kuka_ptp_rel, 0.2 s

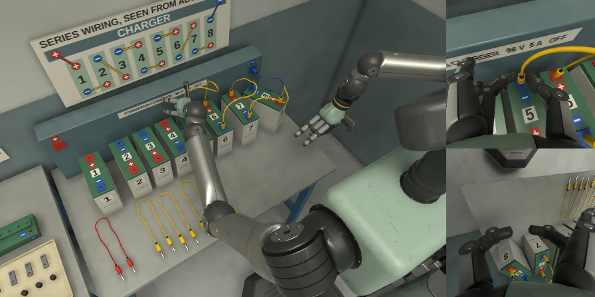R joints 81 66 -87 122 -71 4 55, 428 -231 986, 0 32 -95, -1 95 32, 24, tips 0 -22 129, 23 100 131, 0 20 131, -23 100 132. L joints 36 6 -18 72 -16 -51 106, 818 114 975, 77 -17 -62, -30 -95 -11, 9, tips 0 16 144, 23 -81 144, 0 -11 146, -23 -78 145. Torso joints 811. Base. Camera 7 451 1918, 48 -31 -82, -51 -86 2

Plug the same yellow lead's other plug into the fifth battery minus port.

R: PTP_REL {A1 -0.01, A2 0.01, A3 -0.01, A4 -0.06, A5 0.02, A6 0.02, A7 -0.07}
R: GRIP(23.7)
L: PTP_REL {A1 -0.36, A2 0.02, A3 -0.44, A4 -1.03, A5 0.85, A6 1.32, A7 -0.49}
L: GRIP(0.0)
